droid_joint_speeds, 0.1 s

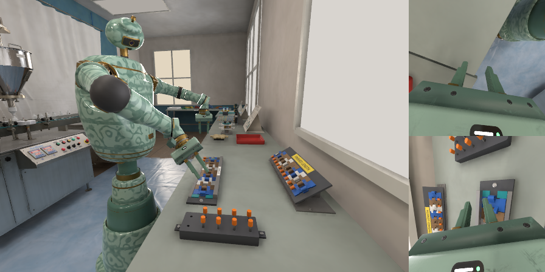R joints 80 50 -115 122 51 -101 24, 455 -281 90, 61 -32 -72, -79 -25 -56, 27. L joints 68 71 -80 118 105 -97 -1, 377 339 119, -1 0 -100, -98 -21 0, 42. Torso joints 404. Base. Camera 555 -914 365, -14 97 -21, 99 14 -2

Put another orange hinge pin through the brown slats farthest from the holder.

[0.43, 0.44, -0.42, -0.24, -0.17, 0.65, -2.02, 0.76, 0.00, -0.01, 0.00, 0.00, 0.01, -0.01, 0.00, 0.62, -0.001, 0.000, 0.000, 0.00]
